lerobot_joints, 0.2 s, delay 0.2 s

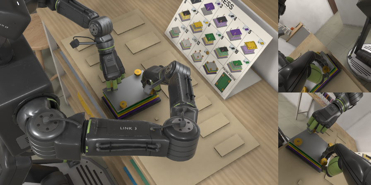R joints 84 34 -105 91 115 -45 -52, 451 -49 90, -1 0 -100, -7 100 0, 18, tips 11 31 124, 25 63 125, 6 65 125, -10 40 63, -21 39 57. L joints 60 43 -79 117 86 -60 -34, 332 52 92, 0 1 -100, 19 98 1, 19, tips 15 -29 124, 24 -63 126, 6 -63 125, -10 -40 63, -21 -39 57. Torso joints 450. Base. Camera 3 -709 1191, 30 50 -81, 85 -52 0
{"right_j1.pos": 84.5, "right_j2.pos": 34.0, "right_j3.pos": -104.7, "right_j4.pos": 91.5, "right_j5.pos": 114.8, "right_j6.pos": -45.1, "right_j7.pos": -51.5, "right_grip.pos": 19, "right_thumb_x.pos": 10.5, "right_thumb_y.pos": 31.4, "right_thumb_z.pos": 123.5, "right_index_x.pos": 24.8, "right_index_y.pos": 63.1, "right_index_z.pos": 125.2, "right_middle_x.pos": 5.9, "right_middle_y.pos": 65.3, "right_middle_z.pos": 125.1, "right_ring_x.pos": -9.5, "right_ring_y.pos": 39.9, "right_ring_z.pos": 62.9, "right_little_x.pos": -20.9, "right_little_y.pos": 39.1, "right_little_z.pos": 56.6, "left_j1.pos": 60.3, "left_j2.pos": 43.4, "left_j3.pos": -78.6, "left_j4.pos": 117.5, "left_j5.pos": 86.4, "left_j6.pos": -59.9, "left_j7.pos": -34.3, "left_grip.pos": 20, "left_thumb_x.pos": 15.4, "left_thumb_y.pos": -29.5, "left_thumb_z.pos": 124.1, "left_index_x.pos": 23.7, "left_index_y.pos": -63.5, "left_index_z.pos": 125.7, "left_middle_x.pos": 5.8, "left_middle_y.pos": -63.4, "left_middle_z.pos": 125.4, "left_ring_x.pos": -10.0, "left_ring_y.pos": -40.0, "left_ring_z.pos": 63.1, "left_little_x.pos": -21.0, "left_little_y.pos": -39.4, "left_little_z.pos": 57.2, "t1.pos": 449.5, "forward.pos": 0.0, "left.pos": 0.0, "turn_left.pos": 0.0}

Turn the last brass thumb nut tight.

{"right_j1.pos": 95.0, "right_j2.pos": 34.9, "right_j3.pos": -120.7, "right_j4.pos": 103.8, "right_j5.pos": 86.2, "right_j6.pos": -25.1, "right_j7.pos": 2.2, "right_grip.pos": 3, "right_thumb_x.pos": 19.4, "right_thumb_y.pos": 44.5, "right_thumb_z.pos": 119.6, "right_index_x.pos": 22.7, "right_index_y.pos": 55.3, "right_index_z.pos": 122.6, "right_middle_x.pos": 5.6, "right_middle_y.pos": 56.6, "right_middle_z.pos": 121.2, "right_ring_x.pos": -9.5, "right_ring_y.pos": 40.0, "right_ring_z.pos": 58.9, "right_little_x.pos": -20.8, "right_little_y.pos": 39.6, "right_little_z.pos": 53.9, "left_j1.pos": 62.9, "left_j2.pos": 36.0, "left_j3.pos": -79.2, "left_j4.pos": 107.0, "left_j5.pos": 100.0, "left_j6.pos": -72.8, "left_j7.pos": -63.4, "left_grip.pos": 4, "left_thumb_x.pos": 16.2, "left_thumb_y.pos": -44.2, "left_thumb_z.pos": 119.7, "left_index_x.pos": 22.8, "left_index_y.pos": -53.8, "left_index_z.pos": 122.9, "left_middle_x.pos": 5.8, "left_middle_y.pos": -55.7, "left_middle_z.pos": 122.6, "left_ring_x.pos": -9.9, "left_ring_y.pos": -40.0, "left_ring_z.pos": 59.3, "left_little_x.pos": -20.7, "left_little_y.pos": -39.4, "left_little_z.pos": 54.4, "t1.pos": 453.4, "forward.pos": 0.0, "left.pos": 0.0, "turn_left.pos": 0.0}
